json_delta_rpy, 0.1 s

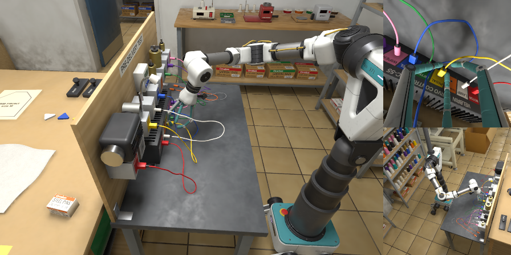R 669 -212 53, 37 -1 -93, 1 100 0, 26, tips 0 -19 199, 16 9 199, -17 10 199. Base. Camera 561 629 740, 3 -77 -64, -100 -4 1

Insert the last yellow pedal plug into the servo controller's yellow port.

{"arm": {"rotation": {"roll": 0.0, "pitch": 0.2, "yaw": 0.0}, "grip": 0.10, "thumb": {"thumb_x": 0.0, "thumb_y": 1.4, "thumb_z": 0.0}, "index": {"index_x": -1.2, "index_y": -0.6, "index_z": 0.0}, "middle": {"middle_x": 1.0, "middle_y": -0.5, "middle_z": 0.0}}}
